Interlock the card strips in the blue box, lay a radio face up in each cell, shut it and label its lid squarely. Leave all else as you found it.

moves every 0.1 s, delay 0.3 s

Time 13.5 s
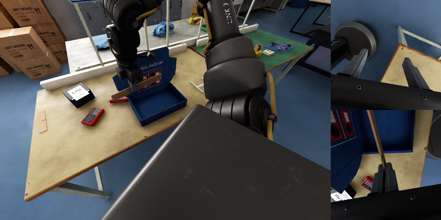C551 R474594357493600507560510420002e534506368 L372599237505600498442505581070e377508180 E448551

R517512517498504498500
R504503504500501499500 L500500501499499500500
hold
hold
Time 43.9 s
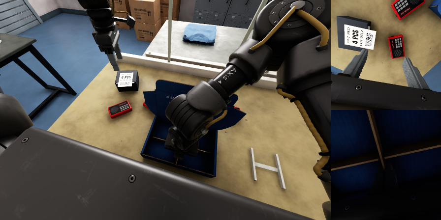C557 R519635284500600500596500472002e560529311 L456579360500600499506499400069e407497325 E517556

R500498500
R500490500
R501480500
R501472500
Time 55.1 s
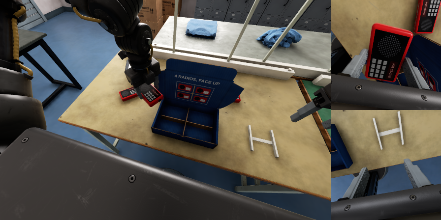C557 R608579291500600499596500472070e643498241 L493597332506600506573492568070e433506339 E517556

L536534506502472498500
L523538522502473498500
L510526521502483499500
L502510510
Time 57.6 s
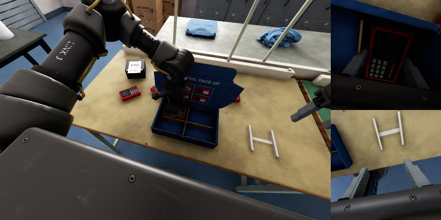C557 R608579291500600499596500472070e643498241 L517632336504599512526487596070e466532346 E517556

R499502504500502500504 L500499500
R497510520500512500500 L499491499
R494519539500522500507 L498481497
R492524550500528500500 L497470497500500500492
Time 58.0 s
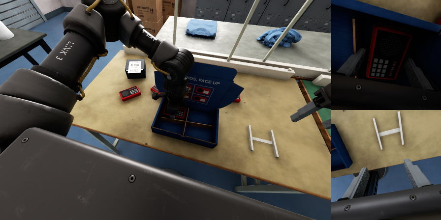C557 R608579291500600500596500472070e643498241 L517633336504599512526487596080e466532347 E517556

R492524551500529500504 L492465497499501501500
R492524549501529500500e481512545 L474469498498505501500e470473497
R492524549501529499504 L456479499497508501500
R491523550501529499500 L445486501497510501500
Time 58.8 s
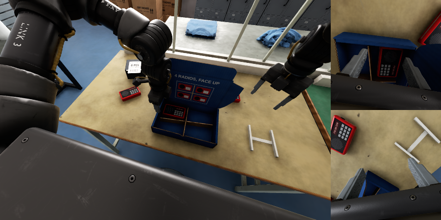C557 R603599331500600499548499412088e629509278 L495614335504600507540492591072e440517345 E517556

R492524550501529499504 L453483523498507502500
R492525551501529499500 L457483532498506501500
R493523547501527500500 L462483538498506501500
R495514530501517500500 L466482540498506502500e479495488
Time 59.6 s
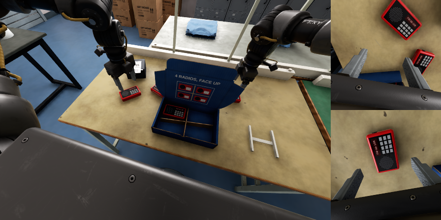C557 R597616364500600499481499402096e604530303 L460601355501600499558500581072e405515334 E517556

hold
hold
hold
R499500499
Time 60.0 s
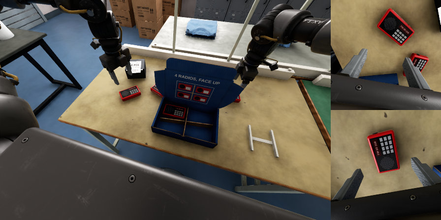C557 R597615365500600500481500402096e604530304 L456599360501600499560500580072e403513333 E517556

L501500499
hold
R500499500 L500500499
hold
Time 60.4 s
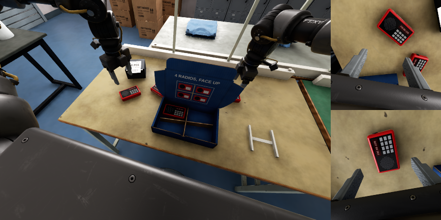C557 R597615365500600500481500402096e604530304 L456599360500600500559500580072e404513333 E517556

hold
R501514500
R502527501
R502535501e500519504
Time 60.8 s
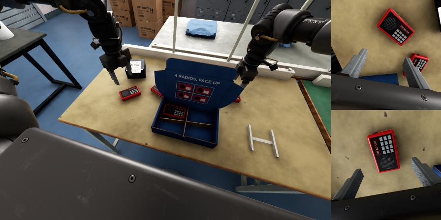C557 R597615365500600500481500402096e604530304 L456599360500600500560500580072e404513333 E517556

R501533501
R500529500
R500523500
R500514500
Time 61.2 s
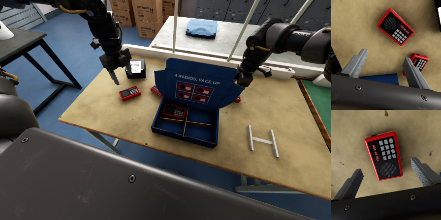C557 R598627365500600500481500402096e603537305 L456599360500600499559500580072e403513333 E517556

R500505500500500500467
hold
R500500500
hold
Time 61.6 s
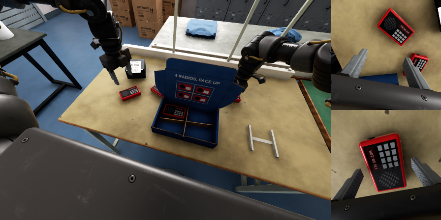C557 R598634365500600500481500402096e603542306 L456599360500600499559500580072e403513333 E517556

hold
hold
R500480499
R502460497501500500493
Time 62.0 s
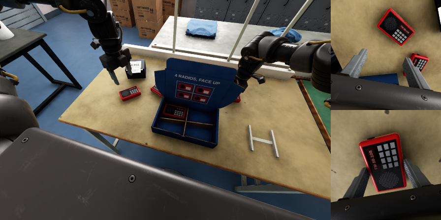C557 R598634365500600500481500402070e603542307 L456599360500600500559500580072e404513333 E517556

R510449491502500500504
R519451480502500499500
R522458468503501499500
R519466457503502500500
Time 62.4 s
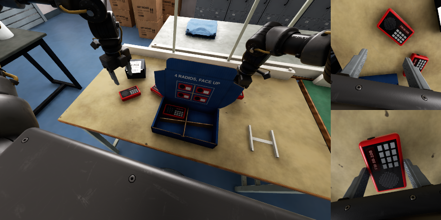C557 R599621363500600501481501402070e607533303 L457599360500600499559500580072e404513333 E517556

R509475448503502500500
R499482443503501499500
R490489442503501499500
R484492442503501500500e527491466
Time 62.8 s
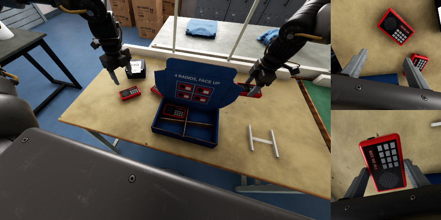C557 R606608350501600506479506402070e621522292 L456599360500600499559500580072e403513333 E517556

R478496443503501500500e519492473
R472499447503501500500e509492483
R461503458503502499500
R451507473503502499500
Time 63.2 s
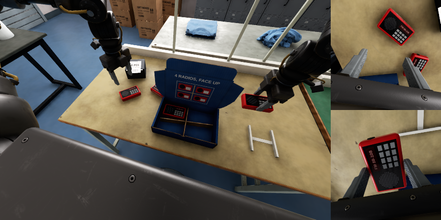C557 R600603323503599512478513403070e638517272 L456599360500600499560500580072e403513333 E517556

R444511492502501499500
R442514507503501500500
R443515517503501500500e446503546
R445515522503501500500e442506542
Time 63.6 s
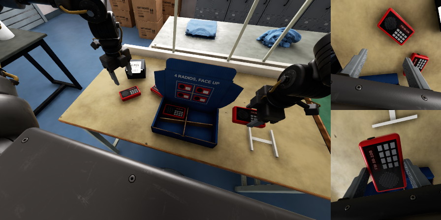C556 R582605311505598518476518405070e630514280 L456599360500600500559500580072e403513333 E517556

R445515524503501499500e441509538
R449514523503501500500e447511530
R467509515
R488503505501500500500
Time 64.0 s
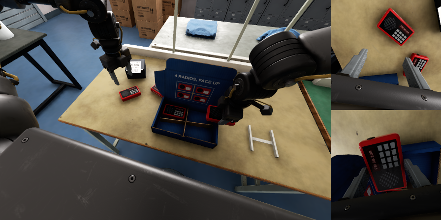C557 R558612320507597521474522406070e607516298 L456599360500600500559500580072e404513333 E517556

R501500500501500500500
R502499499
R501501501
R502510506500501500500
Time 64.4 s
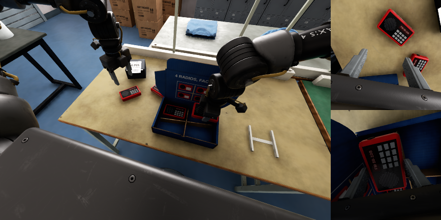C557 R550615323507597523474524407070e598518302 L456599360500600500559500580072e404513333 E517556

R505520509
R505524507
R503522502500500501500
R499516493495500502500
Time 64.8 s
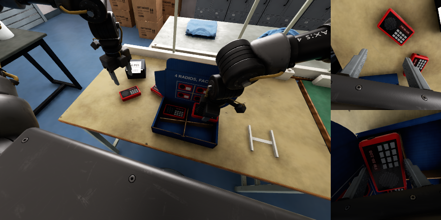C557 R551617325507597523473524407070e599520303 L457599360500600500559500580072e404513333 E517556

R497510488491500503500
R498505496492500502500
R502503506
R502506508
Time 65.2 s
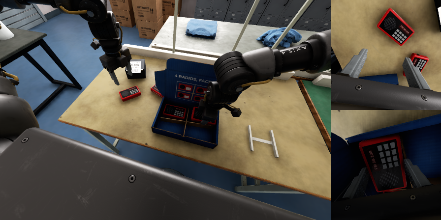C557 R551626324505598518472519406070e600528305 L456599360500600500559500580072e404513333 E517556

R500511506
R496513503500500500500
R494512502
R495507501
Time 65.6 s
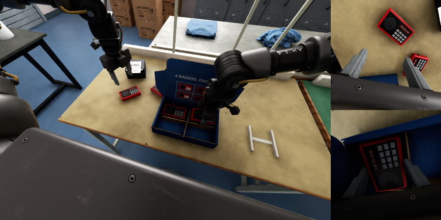C557 R551629326504599513472514405070e601532306 L456599360500600500559500580072e404513333 E517556

hold
hold
hold
R500500500500500500510
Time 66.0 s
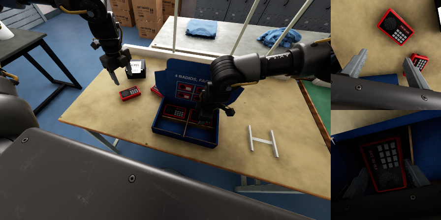C557 R550633327504599513472514405070e599535307 L457599360500600500559500580072e404513333 E517556

hold
R500499499 L504501502500500500508
R500490498e500489498 L520508510500501500500
R501478497e503481495 L538515520500501500513
R506467493499499501492e509472489 L547519525500501500500
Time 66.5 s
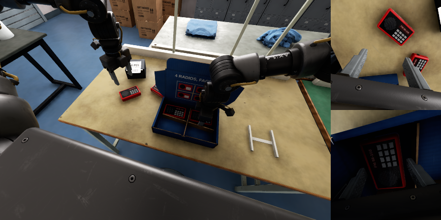C557 R550633327504599513472514405080e599535307 L457599360500600500559500580072e404513334 E517556

R515461487499498501500 L549520526500501500506
R530466479498495500500 L549520526501502500500
R545476472497492500500 L550520526501502500505
R553482469496491500500 L550520526
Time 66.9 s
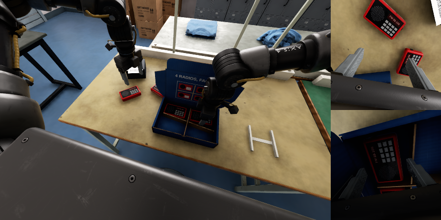C557 R550624325503599513473513405080e601528305 L469604366500600499560501580085e418516340 E517556

R555483468496491501500e554488457 L547519525
R554483469496491500500e551489453 L530512516
R553482469496492500500e548492448
R552482468496492500500e544494444 L499499500
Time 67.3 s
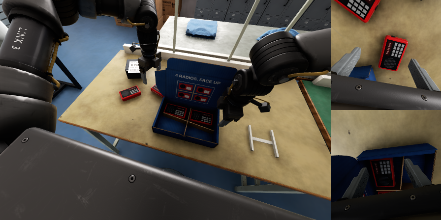C557 R569612313502600509484509402072e624517287 L492614379500600499562501578096e447524347 E517556

R552482468496491500500e537489440
R554483469496491500500e532491439
R551484471497492500500e527498443
R532490481498495500500
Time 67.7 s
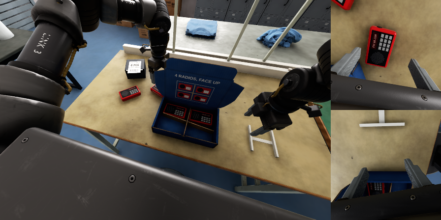C557 R592604300500600504496504400072e643514264 L497616381500600499562500578096e450526347 E517556

R512496493
R501499500
hold
L500500500500501500500
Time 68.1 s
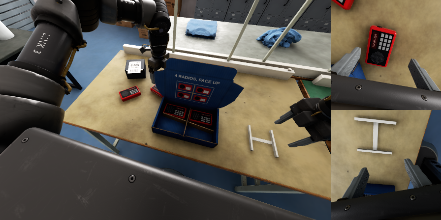C556 R608599291499600501505501400072e650514248 L497616382500600500562500578096e449526348 E517556

hold
L499504498
L495515496
L493524494
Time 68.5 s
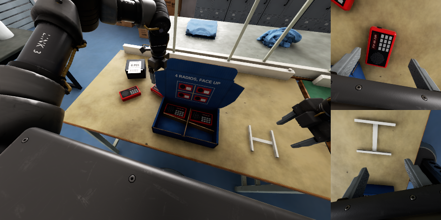C557 R608599290499600501505501400072e650514248 L497616381500600499563500578096e450526347 E517556

L493529494
L496530496e499517504
L498530498e502516503
L500524499
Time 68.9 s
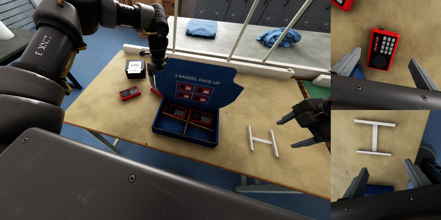C557 R608599290499600501505501400072e650514248 L495623379500600499563500578096e447531349 E517556

L500512500
L500503500501501500467
L500500500
L500500500500500500500
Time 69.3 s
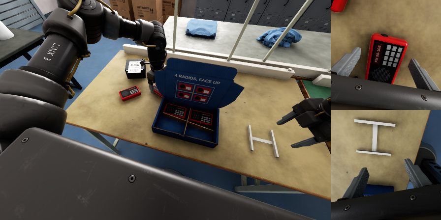C557 R608599290499600501505501400072e650514248 L495634379500600499563501578096e448536350 E517556

hold
hold
hold
L499481500
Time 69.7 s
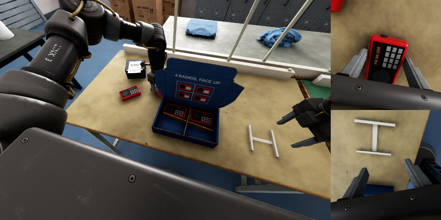C556 R608599290499600501505501400072e650514248 L495634379500600500563500577070e448536350 E517556

L496462501500500500504
L484454503499498501500
L470458505498496501500
L458464504497495502500
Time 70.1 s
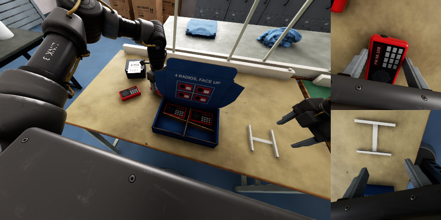C557 R608599290499600501505501400072e650514247 L494629379500600500563500577069e447535349 E517556

L452471498497494502500
L457480480496493502500e462482490
L465486462496493503500
L474491449496493503500
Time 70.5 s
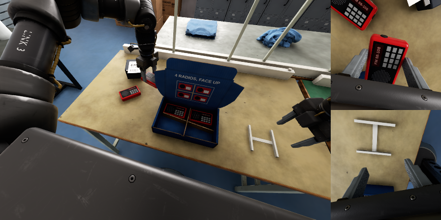C557 R608599290499600501505501400072e650514248 L478612380498600497558504582070e434522346 E517556

L483496443496494502500
L493500441496494502500
L503502441496494502500e492498496
L517504444495494502500e508498502
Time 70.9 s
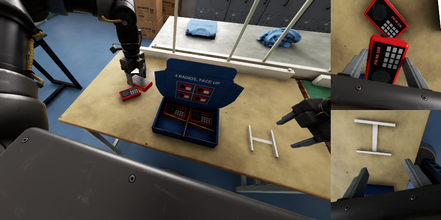C556 R608599290499600501505501400072e650514248 L467608361495600492549510587070e418518342 E517556

L529504449495493502500e523500507
L540506455495493502500e536503511
L546507462496494501500e545505511
L550507467496495501500e550506510
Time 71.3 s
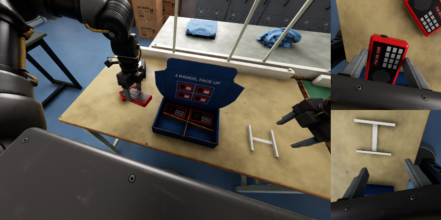C556 R608599290499600501505501400072e650514248 L472609338493599486540516590070e420518342 E517556

L552508469496495501500e554508508
L553508470496495500500e554510505
L549507473497495500500e548509502
L530504483498497500500
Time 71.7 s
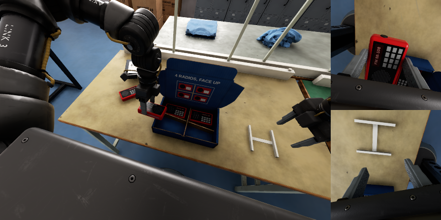C557 R608599290499600501505501400072e650514248 L492612324492598480532522592070e441520346 E517556

L511501493
hold
L499500500
L500502500500499500500
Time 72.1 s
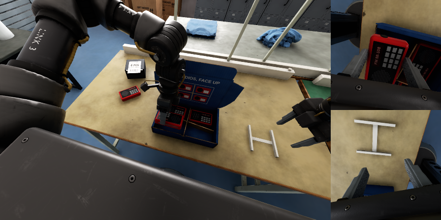C557 R608599290499600501505501400072e650514248 L505614316492597477528524593070e454522346 E517556

L501512501
L501523501500498500500
L500526502
L500522503502500499500
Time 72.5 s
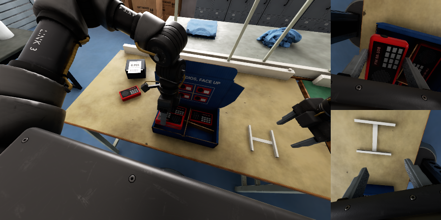C556 R608599290499600501505501400072e650514248 L505616316493597477527524593070e455524347 E517556

L502515509506500498500
L505509514509500497500
L502504506508500497500
L498503495506500498500
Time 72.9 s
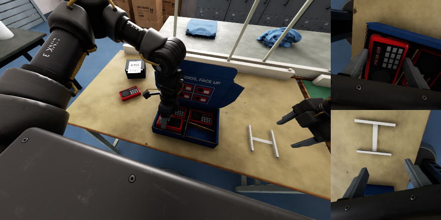C557 R608599290499600501505501400072e650514248 L506626318494598480526521594070e456531348 E517556

L498506492
L500511494501500500500
L504514497501500500500
L507513498
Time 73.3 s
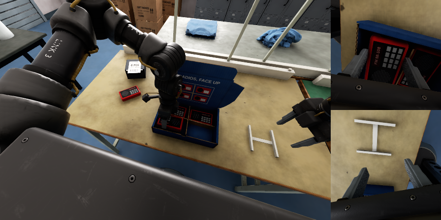C557 R608599290499600501505501400072e650514248 L506628319497599489527511596070e458532348 E517556

L506507499
hold
hold
hold
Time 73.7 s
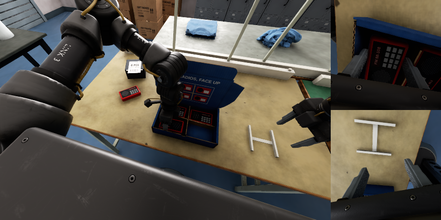C557 R608599290499600501505501400072e650514248 L508633317497599490527511596070e460535348 E517556

L499501500499500500510
hold
hold
hold
hold
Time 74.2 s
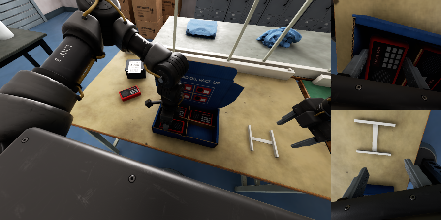C557 R608599290499600501505501400072e650514248 L508633318497599490527511596070e461536348 E517556

L500500499501500500493
hold
hold
L500501501
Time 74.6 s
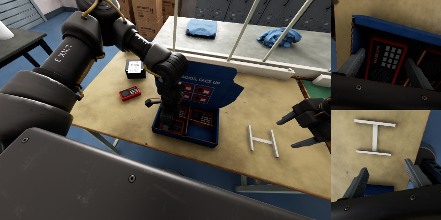C557 R608599290499600501505501400072e650514248 L508633318497599489527511596079e461536348 E517556

hold
hold
hold
hold
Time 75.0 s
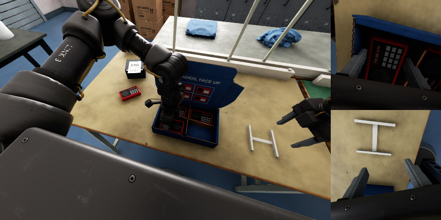C557 R608599290499600501505501400072e650514248 L508633318497599490527510596072e461536348 E517556

hold
L499500500
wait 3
L500490501e499488498
L500479503
L499468505500502500500
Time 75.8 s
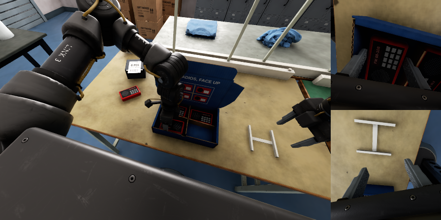C557 R608599290499600501505501400072e650514248 L508633318497599490527510596072e461536348 E517556

L495465507500506500504
L485475511500516499500
L475489515500526499508
L470498517501531499500
